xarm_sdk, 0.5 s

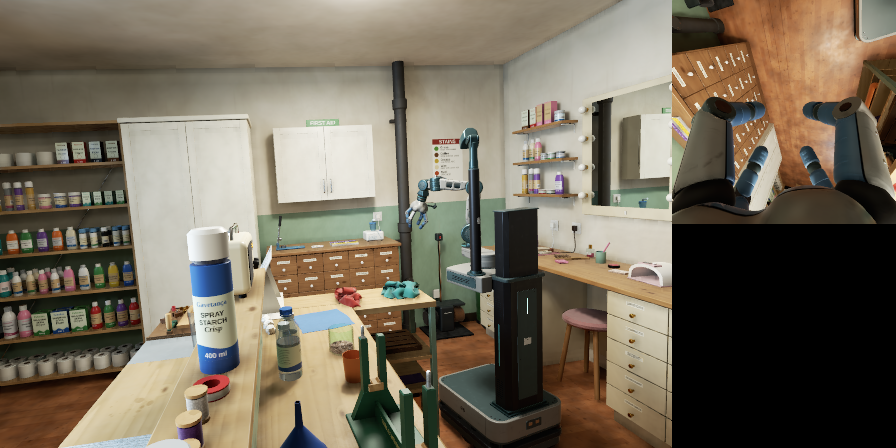R 501 162 288, 35 12 -93, -45 89 -5, 74, tips 0 -46 158, 46 0 157, 0 46 158, -46 0 157. Base. Camera -1605 1472 564, 93 -34 -10, -35 -93 -6
arm.set_servo_cartesian([501.0, 161.7, 288.2, -176.9, 21.6, -152.1])
arm.set_gripper_position(391)
arm.move_thumb(0.0, -46.4, 157.7)
arm.move_index(46.3, 0.0, 157.4)
arm.move_middle(0.0, 46.4, 157.5)
arm.move_ring(-46.3, 0.0, 157.3)
base.move(0.0, 0.0, 0.0)

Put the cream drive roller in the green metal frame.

arm.set_servo_cartesian([501.7, 161.5, 288.0, -176.9, 21.6, -152.1])
arm.move_index(46.3, 0.0, 157.3)
arm.move_ring(-46.4, 0.0, 157.0)
base.move(162.8, 16.4, 12.0)
